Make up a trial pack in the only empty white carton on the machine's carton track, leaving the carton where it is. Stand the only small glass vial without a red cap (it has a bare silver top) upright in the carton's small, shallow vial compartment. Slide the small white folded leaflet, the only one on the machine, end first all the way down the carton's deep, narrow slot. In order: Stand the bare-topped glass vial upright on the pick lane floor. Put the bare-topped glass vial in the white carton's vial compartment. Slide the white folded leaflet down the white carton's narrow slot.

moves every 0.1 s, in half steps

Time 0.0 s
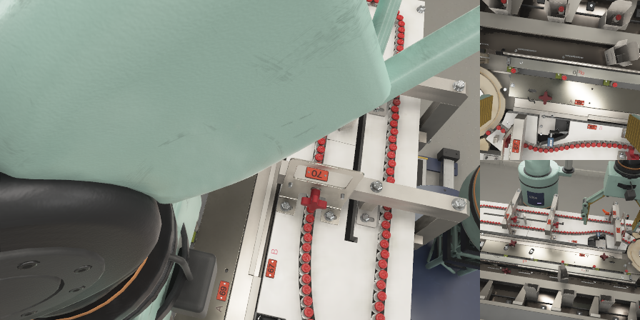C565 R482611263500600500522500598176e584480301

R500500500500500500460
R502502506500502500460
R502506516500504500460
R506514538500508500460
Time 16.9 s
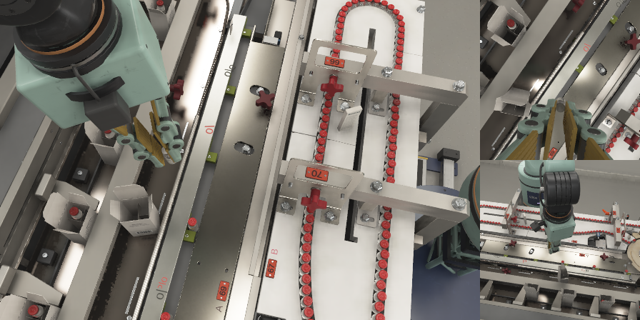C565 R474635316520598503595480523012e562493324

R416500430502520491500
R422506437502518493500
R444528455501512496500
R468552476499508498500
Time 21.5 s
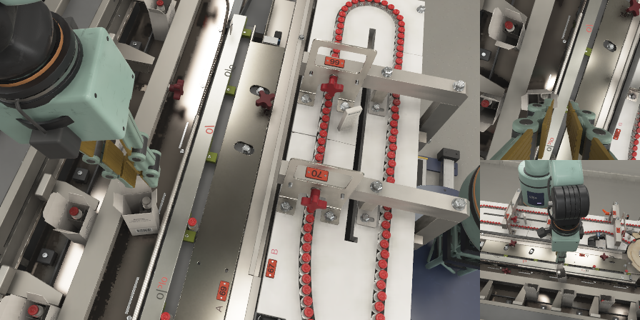C565 R470639312519598500598481492021e556498322

R576500556503538503500
R576500556503536503500
R578500555503536503500
R575500554505536503500
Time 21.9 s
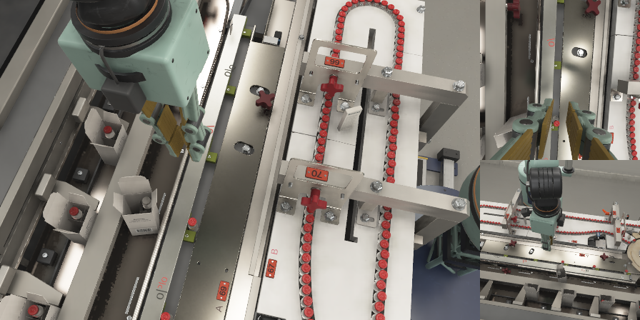C565 R486639324514599497593486466021e569486329

R575502554505536503500
R575500554505536503500
R575500554505536503500
R576502549505536503500
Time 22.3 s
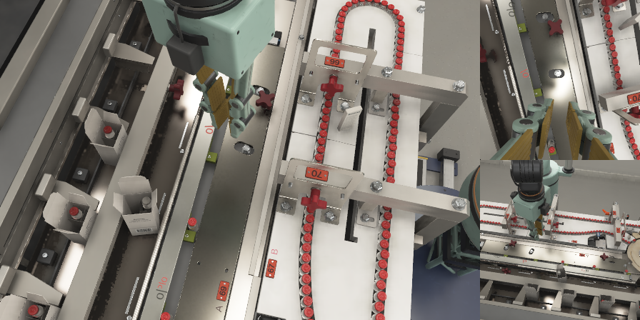C565 R501639335510599496581490442021e582478335

R581504544504536501500
R582504539505536503500
R582506533507536502500
R585506528507534502500
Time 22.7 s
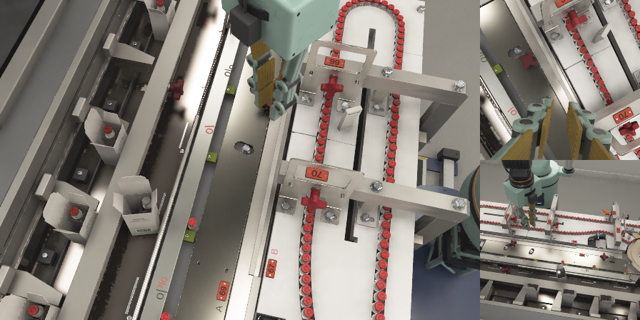C565 R518640343505600496563494423021e595471339

R586510524505536503500
R590512518504536501500
R593514513504536501500
R591516514504534501500
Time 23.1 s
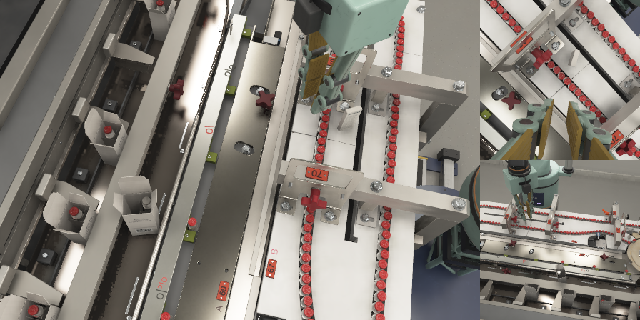C565 R537643347501600498541498409021e608465340

R590522518504526501500
R582528519504516499500
R559526517501508498500
R536518511
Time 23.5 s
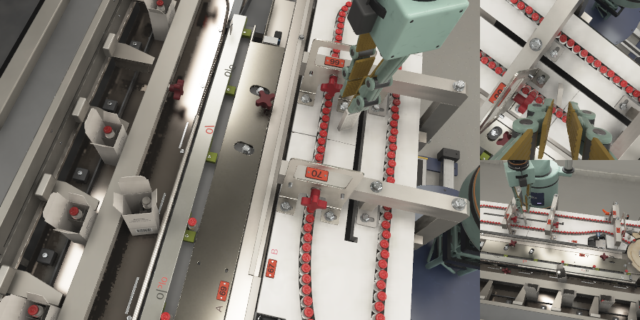C565 R553648351499600500527500404021e615463341

R516510506501500498500
hold
hold
hold
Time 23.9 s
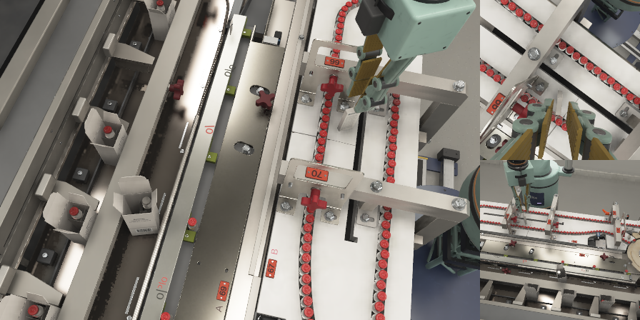C565 R555649352499600500527500404021e615463342

R498510501499498498496
R498520501499496498500
R496530501
R498530501502496499500
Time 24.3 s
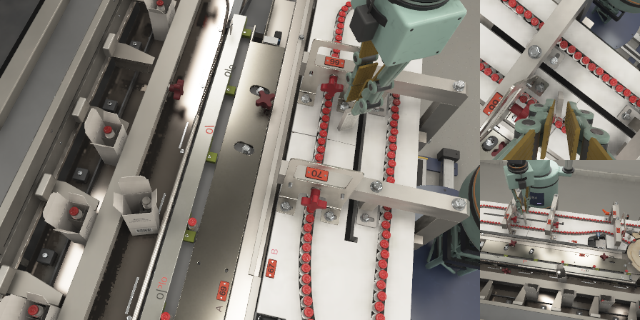C565 R555653352501600500529500404017e610465343

R500526500
R500520500
R500510500
hold
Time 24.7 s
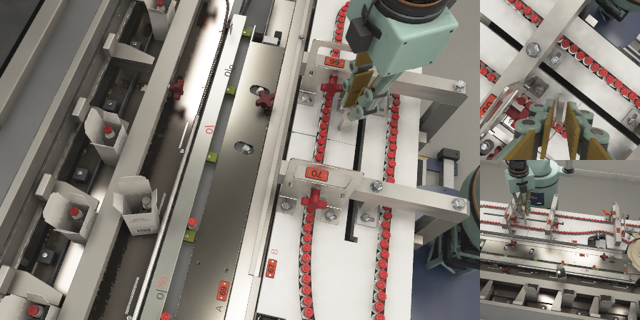C565 R555657352501600501530500405017e605467343

hold
R502500499500500500491
hold
hold
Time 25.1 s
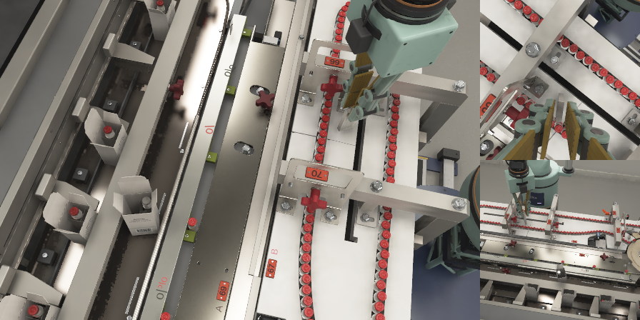C565 R555657352501600501530500405016e605467343

hold
hold
hold
R500486500
R496470501
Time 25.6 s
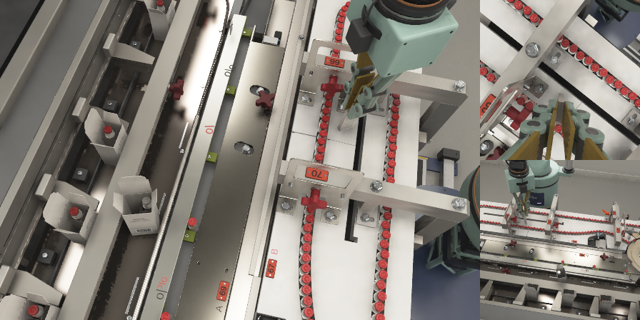C565 R555657352501600501530500405008e606466343

R484446496499494502500
R463432494499486502500
R439438488499474502500
R417454484499466504500
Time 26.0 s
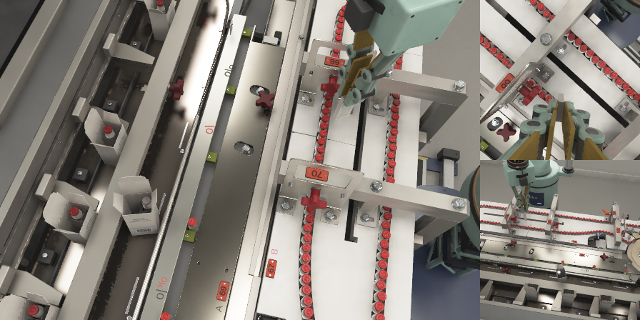C565 R548644351499600500540501408008e615463340

R403464481499462504500
R405464481500462506500
R405466479498462507500
R406470476498462507500
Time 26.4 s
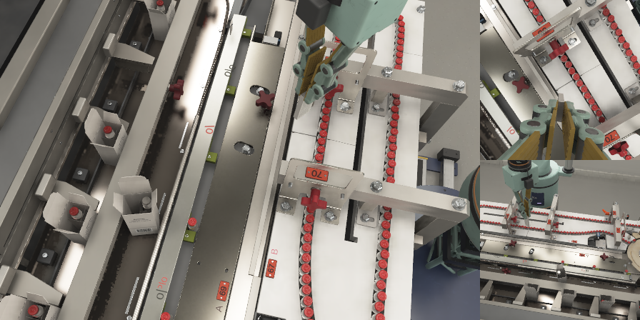C565 R529637347496600499563502422008e610464339

R407472472496462509500
R408476468496464509500
R409478465498464509500
R410484459498462509500
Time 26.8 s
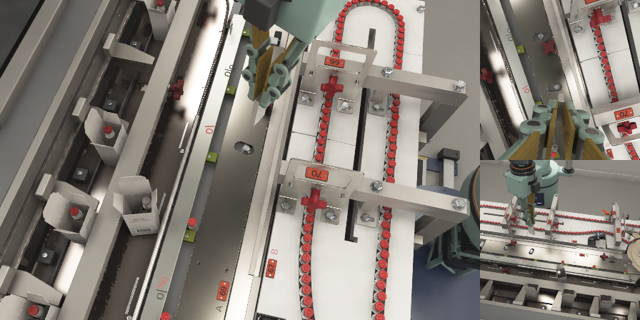C565 R510631340493600497581504442008e603467337

R412488452496462509500
R415490449496462509500
R415492447496462509500
R414492445496462509500
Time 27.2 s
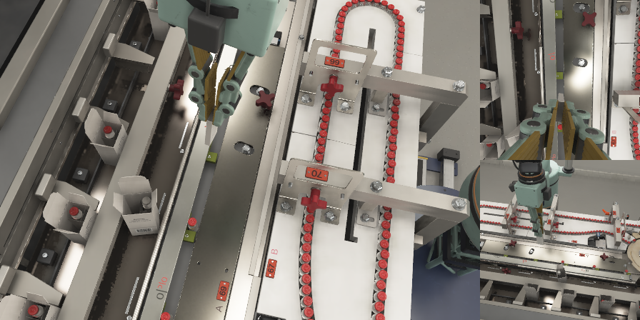C565 R492629330491599494594506466008e593472334

R414492445496464509500
R413492443496464509500
R413494443496462509500
R416498447496464509500
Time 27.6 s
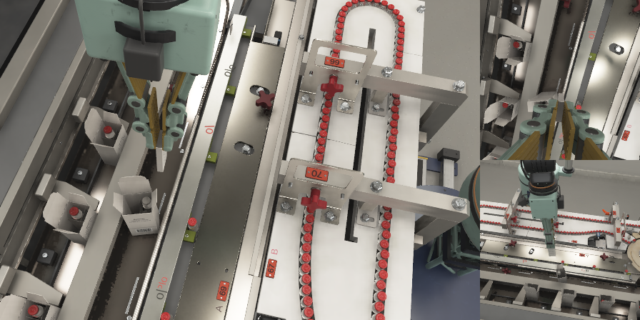C565 R474627319490599490599510492008e582478330

R431518455496470507500
R450540468498478507500
R472562483
R491568490497496505500
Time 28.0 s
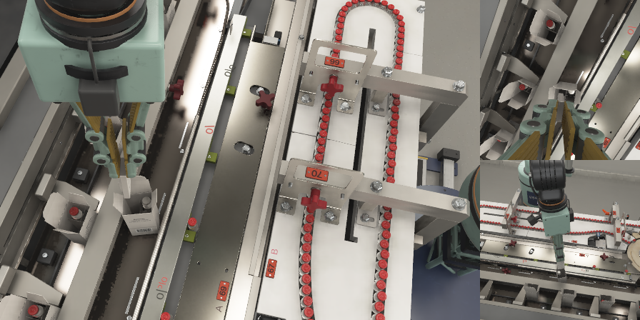C565 R463634312490599488599511509008e571485327

R499558496497500505500
R500542500
R502520499
hold
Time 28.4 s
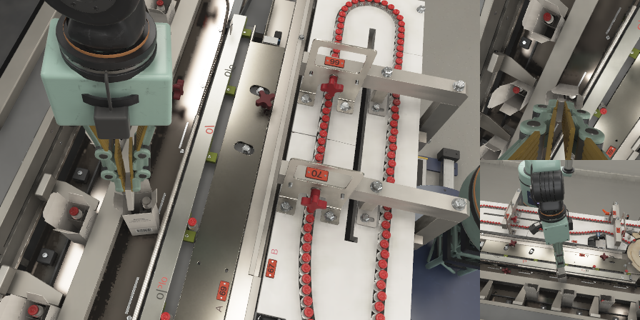C565 R463643311488598487599513509008e567488327

hold
hold
R501510502
R500520500
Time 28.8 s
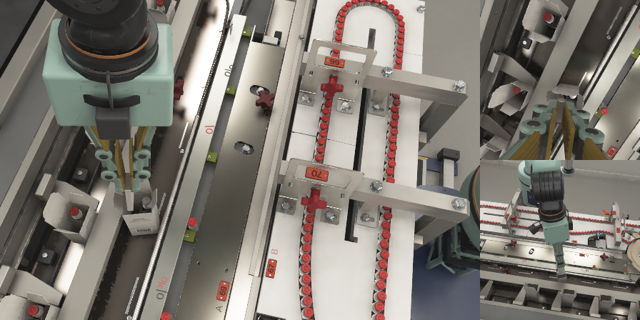C565 R463643311487598487599514509008e567488327

R498530499
R499534496
R499542496
R498550494
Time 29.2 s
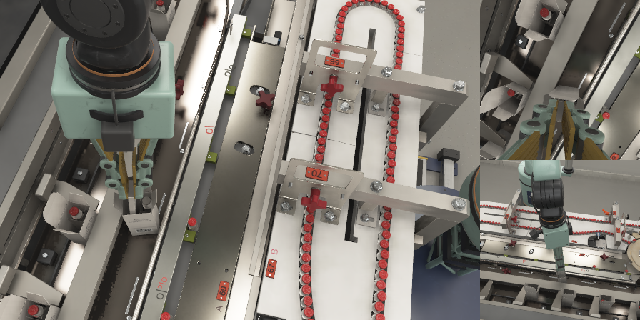C565 R463650311488598487599514509008e564491327

R498548494
R498538494
R499528496
R499522496
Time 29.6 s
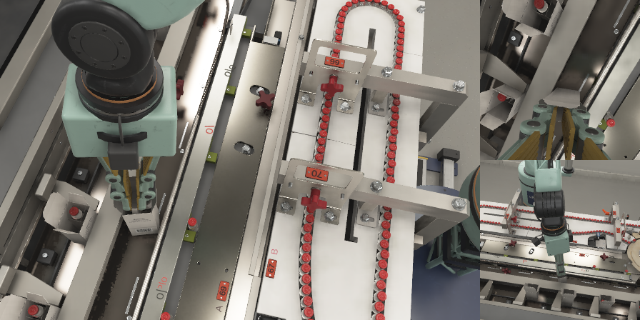C565 R463659310488598487599513509008e559495326

R499516496501500502500
R499512496502500501500
R498508494506500498500
R497502490510500497500
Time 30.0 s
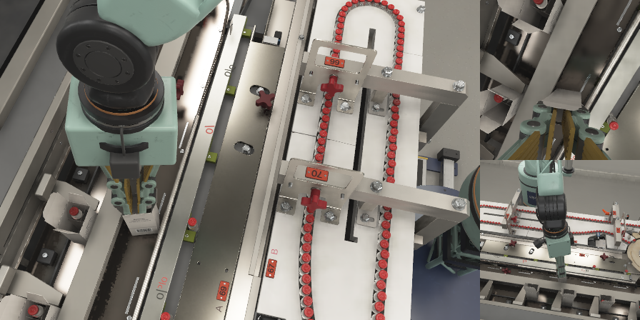C565 R462662309488599488599513509008e558496325

R497500488512500497500
R497502488512500497500
R495502491512500497500
R498500492512500497500
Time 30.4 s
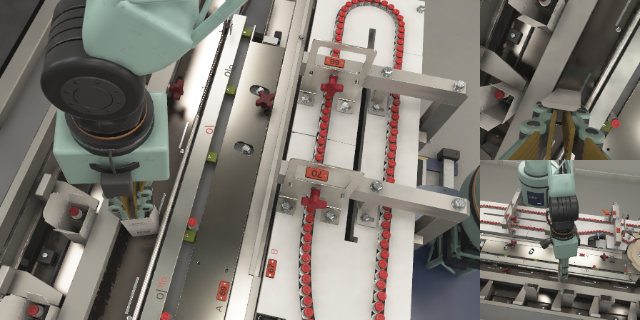C565 R462662307490599496599510510008e556498320

R498500494
hold
hold
R500498500
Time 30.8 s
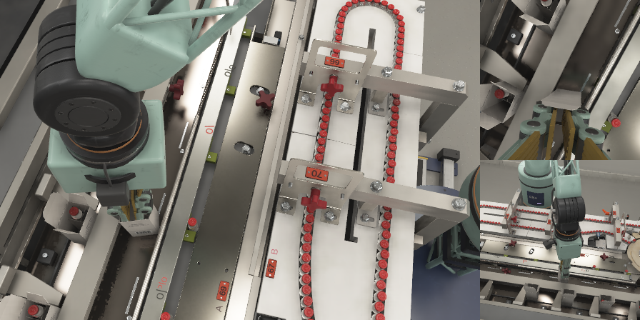C565 R461662306491600499599509510008e556499318

hold
hold
hold
R500500500499500498504
hold
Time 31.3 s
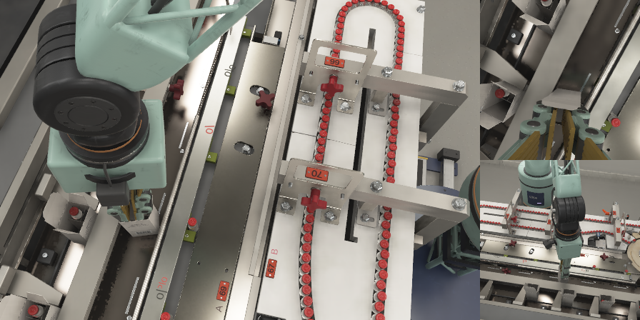C565 R461662306491600499599509510009e556499318

R500494500
R502482501
R502466501
R502452501
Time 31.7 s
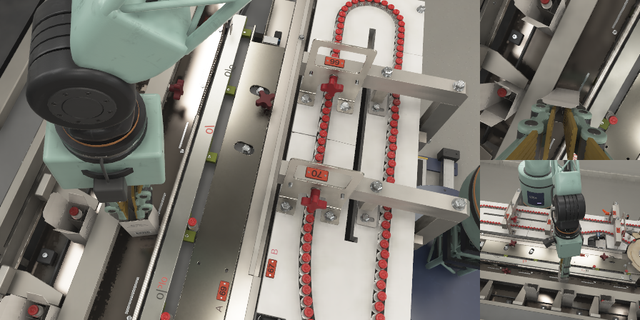C565 R462658306492600499599509510012e558497318

R503436495
R505418488
R504406478500500500532
R505408472
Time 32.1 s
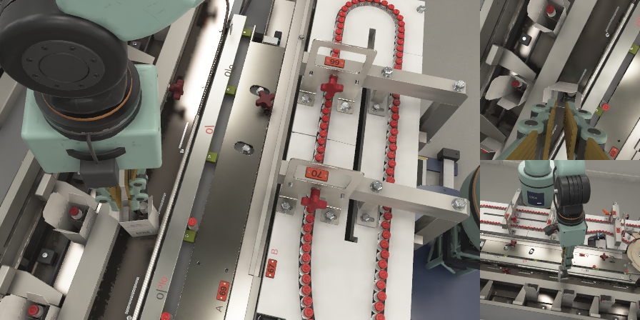C565 R463642304491600499599509510015e566490318

R503426474
R500450479
R499474490
R501492496
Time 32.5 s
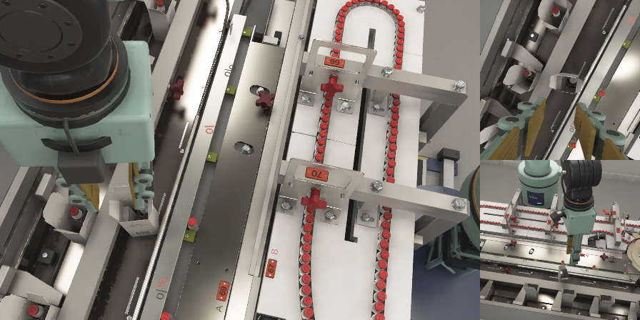C565 R463630300491600499599509510044e571486317

hold
hold
hold
hold
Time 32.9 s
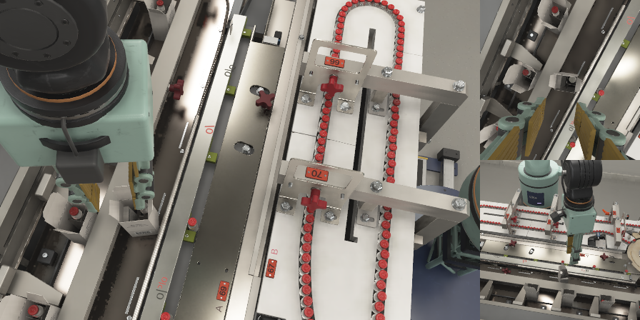C565 R463630299491600499599509510044e571486317

hold
hold
hold
hold
